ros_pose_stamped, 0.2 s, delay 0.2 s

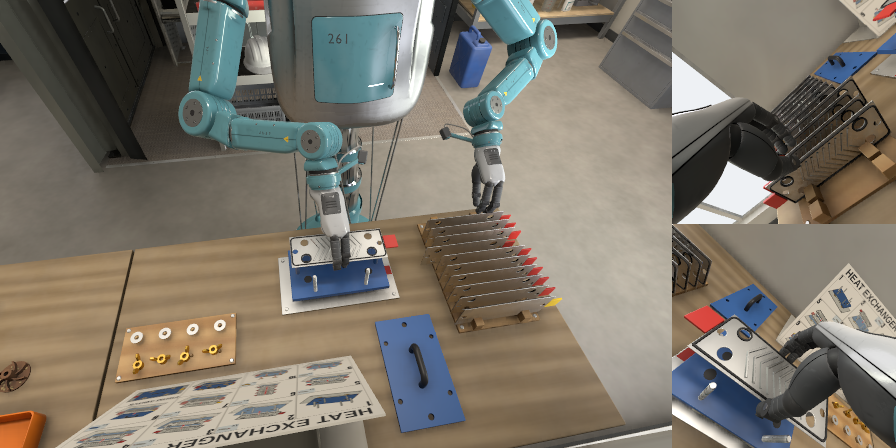R 483 -99 133, 2 2 -100, 100 0 2, 71, tips 15 4 125, 23 89 125, 7 90 125. L 400 263 112, 26 -1 -96, -96 0 -26, 12, tips 15 -33 124, 24 -61 125, 7 -61 125. Base. Camera 885 -176 733, -61 11 -79, 16 99 2
right_pose: {position: {x: 0.4827, y: -0.0991, z: 0.1333}, orientation: {x: 0.706, y: 0.708, z: 0.014, w: 0.002}}
right_gripper: {position: 0.0707}
right_thumb: {thumb_x: 0.0152, thumb_y: 0.0038, thumb_z: 0.1245}
right_index: {index_x: 0.0234, index_y: 0.0895, index_z: 0.1254}
right_middle: {middle_x: 0.0065, middle_y: 0.0896, middle_z: 0.1251}
left_pose: {position: {x: 0.4001, y: 0.2632, z: 0.1125}, orientation: {x: -0.699, y: 0.703, z: -0.096, w: 0.092}}
left_gripper: {position: 0.0125}
left_thumb: {thumb_x: 0.0152, thumb_y: -0.0332, thumb_z: 0.1238}
left_index: {index_x: 0.0236, index_y: -0.0606, index_z: 0.1247}
left_middle: {middle_x: 0.0066, middle_y: -0.0608, middle_z: 0.1250}
base: {forward: 0.0000, left: 0.0000, turn_left: 0.000}

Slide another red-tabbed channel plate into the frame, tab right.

right_pose: {position: {x: 0.4832, y: -0.0985, z: 0.1334}, orientation: {x: 0.706, y: 0.708, z: 0.014, w: 0.001}}
right_gripper: {position: 0.0561}
right_thumb: {thumb_x: 0.0166, thumb_y: 0.0222, thumb_z: 0.1237}
right_index: {index_x: 0.0227, index_y: 0.0797, index_z: 0.1255}
right_middle: {middle_x: 0.0064, middle_y: 0.0808, middle_z: 0.1243}
left_pose: {position: {x: 0.4002, y: 0.2636, z: 0.1068}, orientation: {x: -0.700, y: 0.702, z: -0.096, w: 0.094}}
left_thumb: {thumb_x: 0.0154, thumb_y: -0.0338, thumb_z: 0.1238}
left_index: {index_x: 0.0236, index_y: -0.0598, index_z: 0.1248}
left_middle: {middle_x: 0.0066, middle_y: -0.0603, middle_z: 0.1250}
base: {forward: -0.0001, left: -0.0002, turn_left: 0.000}
